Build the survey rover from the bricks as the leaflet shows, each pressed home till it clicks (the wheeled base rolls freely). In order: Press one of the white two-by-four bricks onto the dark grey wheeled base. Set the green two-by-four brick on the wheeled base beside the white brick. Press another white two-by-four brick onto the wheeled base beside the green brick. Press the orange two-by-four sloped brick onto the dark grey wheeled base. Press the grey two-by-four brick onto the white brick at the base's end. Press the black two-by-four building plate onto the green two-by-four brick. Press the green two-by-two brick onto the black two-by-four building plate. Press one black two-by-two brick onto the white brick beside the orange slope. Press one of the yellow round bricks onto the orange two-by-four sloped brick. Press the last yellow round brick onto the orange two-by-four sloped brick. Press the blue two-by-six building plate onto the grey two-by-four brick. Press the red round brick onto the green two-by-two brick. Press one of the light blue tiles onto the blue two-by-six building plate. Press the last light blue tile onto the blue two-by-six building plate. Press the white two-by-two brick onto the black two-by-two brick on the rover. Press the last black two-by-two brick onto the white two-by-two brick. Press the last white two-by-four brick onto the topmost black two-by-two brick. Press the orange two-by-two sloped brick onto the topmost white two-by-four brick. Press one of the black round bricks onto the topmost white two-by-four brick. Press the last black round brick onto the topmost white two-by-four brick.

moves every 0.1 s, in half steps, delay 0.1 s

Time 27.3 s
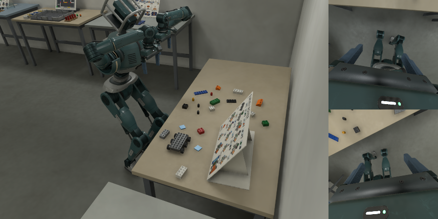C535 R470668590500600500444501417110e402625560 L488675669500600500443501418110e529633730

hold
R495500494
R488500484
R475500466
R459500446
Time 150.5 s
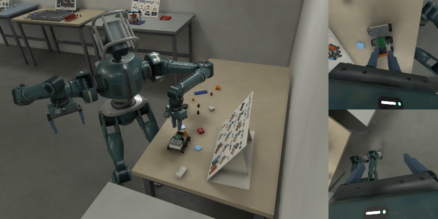C535 R382678475501600500411500454110e322653511 L500721517500600500431500572026e546669578

B510463524
B510464523
B509466522
B508468520
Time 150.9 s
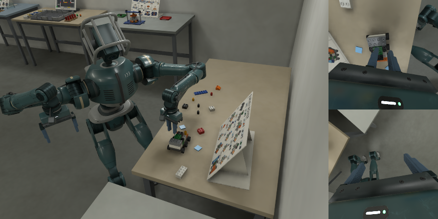C535 R379678462501600500415500448110e317653494 L494722512500600500426500567026e535669576

B507471518
B506474516
B505479514
B504483511
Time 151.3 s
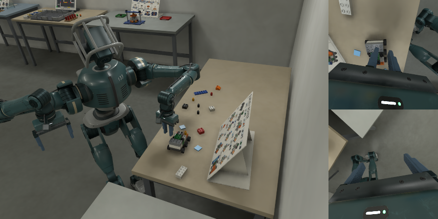C535 R377678452501600500418500443110e313653479 L489722508500600500422500563026e527669574

B503488508
B502493504
hold
hold
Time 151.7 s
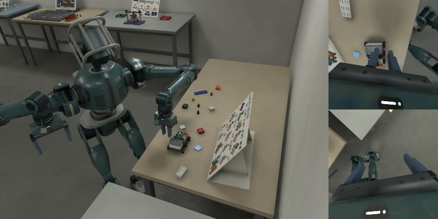C535 R376678448501600500419501442110e312653473 L487722506500600500421500562026e523669573

hold
hold
hold
L502486504500500500504
L505476515
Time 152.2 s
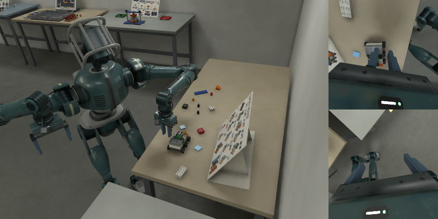C535 R376678448501600500419500442110e312653473 L488722506500600500421500562026e523669573

L517480545
L527494576
L535506596500498500500
L537514602
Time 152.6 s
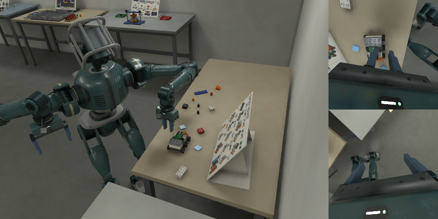C535 R376678448501600500419501442110e312653473 L491718515500600500421500562030e525669582

L537518602501498502500
L537518602
L538518604
L538518604502498499500
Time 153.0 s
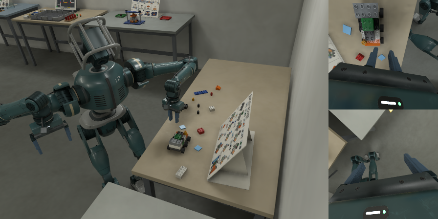C535 R376678448501600500419501442110e312653473 L499721537499600500420500561030e527672607

L538518604
L538518604
L538518604500498500500
L538520604
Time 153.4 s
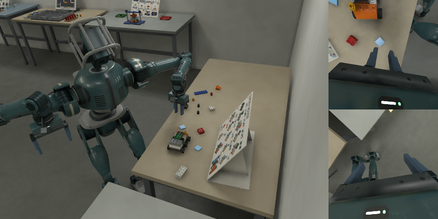C535 R376678448501600500419501442110e312653473 L506725556500600500420500560030e519676633

Re500500500 L540520603e422514601
L540518603502498499500e417518591
L538518604
L538518604
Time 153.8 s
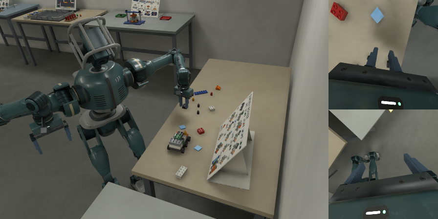C535 R376678448501600500419501442110e312653473 L515729581500600500419500559030e503679655

L538518604
L540518603502498499500e422506546
L540520603e430508535
L540520603
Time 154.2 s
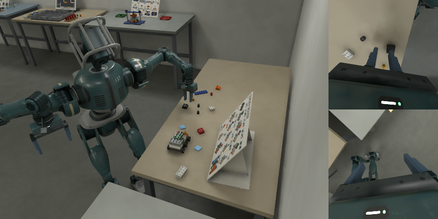C535 R376678448501600500419501442110e312653473 L523733603500600500419500558030e485680667

L537520600
L532522591502498499500
L522526560e474506510
L513526532
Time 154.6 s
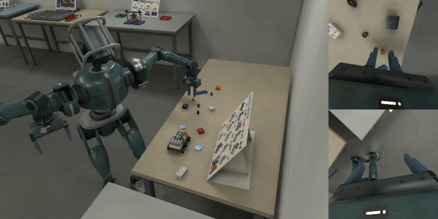C535 R376678448501600500419500442110e312653473 L530737624499600500418499557030e474680672

L505516511
hold
hold
hold
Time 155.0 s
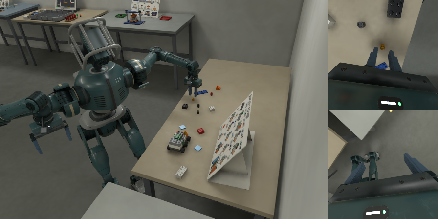C535 R376678448501600500419500442110e312654473 L532741628500600501418499557030e473681673

hold
hold
L501500497
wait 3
L500508500
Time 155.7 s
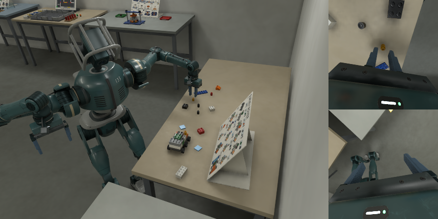C535 R376678448501600500419500442110e312654473 L532741627500600501418499557030e473681672

L500516500
L502528499499500498500
L501534497
L499528498
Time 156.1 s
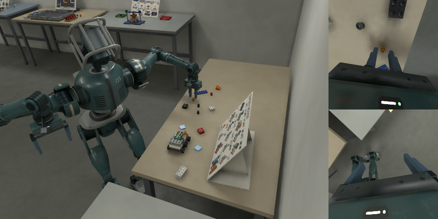C535 R376678448501600500419500442110e312654473 L532744627500600501418500557030e473681672

L500518500
L500510500
hold
hold
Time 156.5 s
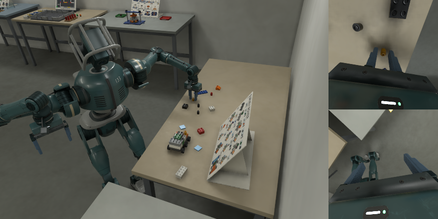C535 R376678448501600500419500442110e312654473 L532749627500600500418500557030e474681672

L500500500498502501470
hold
L500500500500500500500
hold
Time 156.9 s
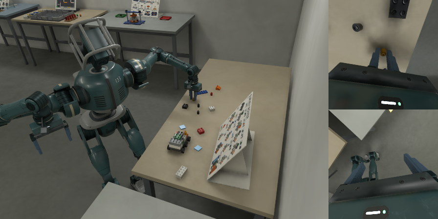C535 R376678448501600500419500442110e312654473 L532749627500600500418500558016e474681672

hold
hold
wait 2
L499486498
L497474488500498500500e498500501
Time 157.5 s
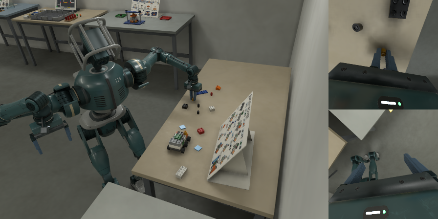C535 R376678448501600500419500442110e312654473 L532749627500600500418500557014e474681672

L486466462500490500500e511504495
L478466431500484500500e528504489
L472472409501482502500e544498486
L468478400498480501500e555502476
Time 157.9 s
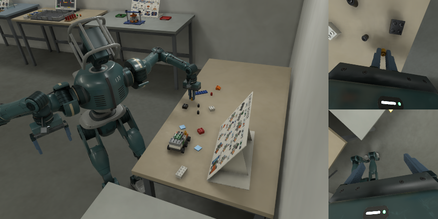C535 R376678448501600500419500442110e312653473 L529742617501600500414500551014e476681671

L465482399498478501500
L467482398500478500500
L467482398501478502500
L466482397499478503500
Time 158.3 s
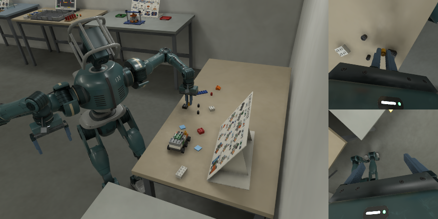C535 R376678448501600500419500442110e312653473 L522738595501600501407500537014e489681665

L466482397498478501500
L465482399500478500500
L465482399500478500500
L467482398498476501500
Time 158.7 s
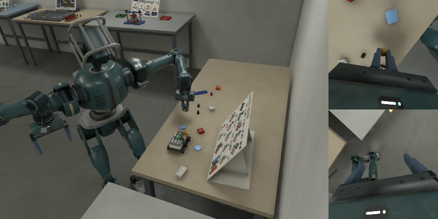C535 R376678448501600500419500442110e312653473 L515734574500600501402500522014e507678651

L467482398498476501500
L467484398500478500500
L467482398500478500500e545480385
L467484398498478501500e533476384
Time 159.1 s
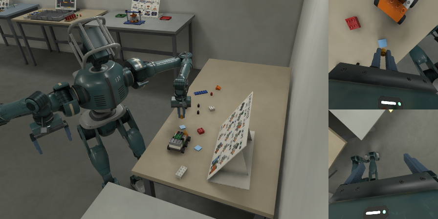C535 R376678448501600500419500442110e312653473 L508730552501600501400500506014e522675628

L469484402498478501500
L471490412500482500500
L480504439500488500500
L489516468498492501500
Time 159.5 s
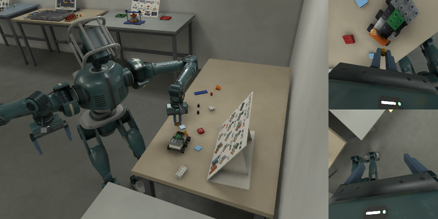C535 R376678448501600500419500442110e312653473 L502728533500600501400500491014e527671605

L497514488
L501506497
hold
hold
L503510501
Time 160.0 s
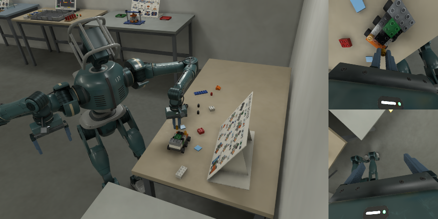C535 R376678448501600500419500442110e312653473 L501730530500600500401500489014e527672600

L502520499
L502522499
L500518500
L500512500
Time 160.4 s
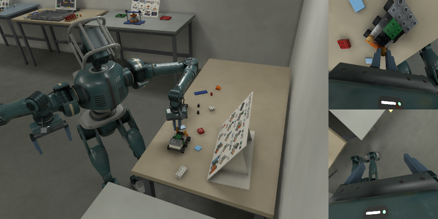C535 R376678448501600500419500442110e312653473 L502733530500600500401500489014e527673600

L500508500
L500504500
L500504500
L500504500
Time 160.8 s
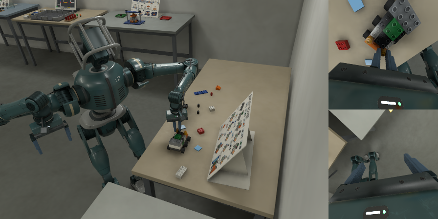C535 R376678448501600500419500442110e312653473 L502735530500600500401500489014e527674600

L500506500
hold
hold
hold
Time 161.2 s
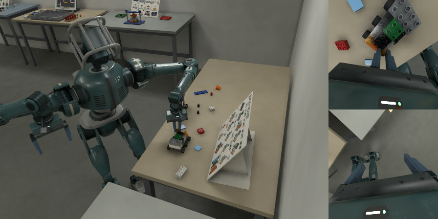C535 R376678448501600500419500442110e312653473 L502736530500600500401500489014e528674600

L500508500
L501512502499500498500
L501514502
L501516502
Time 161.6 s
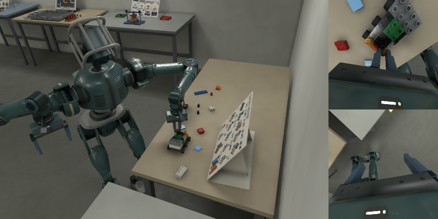C535 R376678448501600500419500442110e312653473 L501736530500600500401500489014e528674600

L501518502
hold
L502512504
L502508504
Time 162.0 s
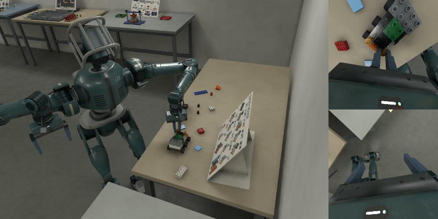C535 R376678448501600500419501442110e312653473 L501736530501600499401501489014e528674600

L501506502
L501504502
hold
hold
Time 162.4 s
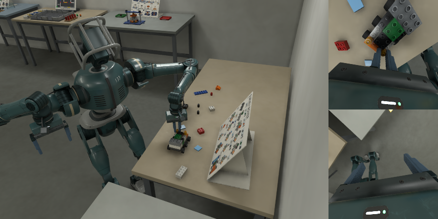C535 R376678448501600500419500442110e312653473 L501736530501600500401501489014e528674600

hold
L500504500502500499512
hold
hold
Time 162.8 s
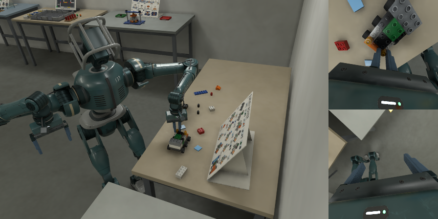C535 R376678448501600500419500442110e312653473 L502737530501600500401501489020e528674600

hold
L500498500
L500486500
L501470502
L503444507e498478510
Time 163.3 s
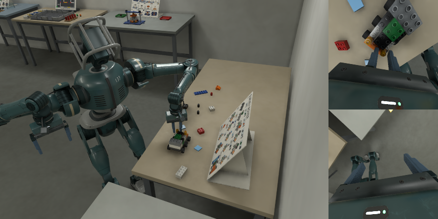C535 R376678448501600500419500442110e312653473 L502736530501600500401501489026e528674600

L508426516e498472523
L518444547e495482560
L532480580501498502540
L538506599501496502540
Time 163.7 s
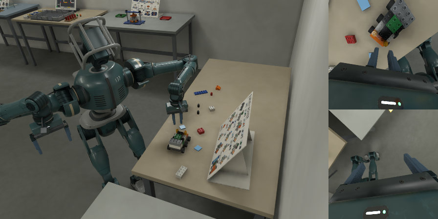C535 R376678448501600500419501442110e312653473 L503724535501600500401501489026e527670606

L540516603500498500540
L537518602500498500540
L539518601500498500540
L539518601500498500540
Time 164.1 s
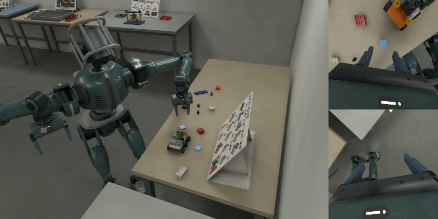C535 R376678448501600500419501442110e312653473 L512726556501600500401501487059e521675630

L539518601502498499540
L539516601502496499533
L541518600
L541518600e425522567
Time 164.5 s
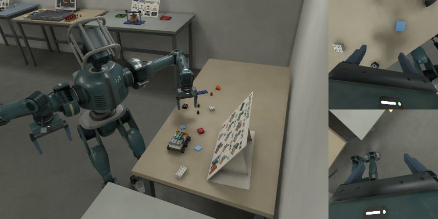C535 R376678448501600500419501442110e312653473 L520729577501600500401500485095e507679651

L539518601500498500500
L539518601500496500500
L540518603
L541516600502498499500e444506531
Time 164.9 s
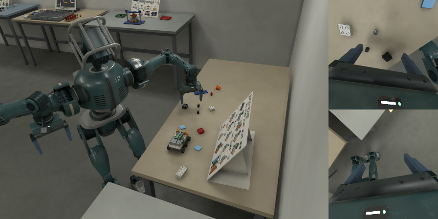C535 R376678448501600500419500442110e312653473 L528733599500600499401500483110e491683664

L540516603502498499500e451508523
L540518603502498499500e459508517
L539518601502496499500e465504515
L539518601e476500509
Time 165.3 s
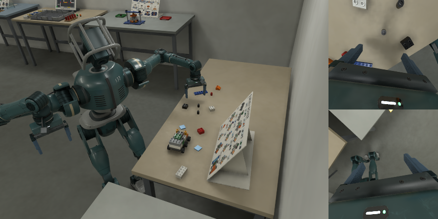C535 R376678448501600500419500442110e312653473 L536737620500600500402500482110e480684670

L539518601e483502506
L539518595500498500500e488504503
L535522587
L524526564502498499500
